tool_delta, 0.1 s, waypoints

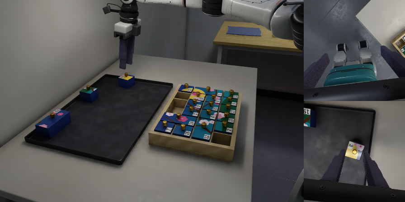R -104 381 1014, -11 99 5, 38 0 92, 44. L 264 122 316, 0 100 0, -57 0 82, 128. Base. Camera 484, 0 48 88, 100 1 0

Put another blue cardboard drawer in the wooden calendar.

R500501510500500503500 L500500500 B500500500
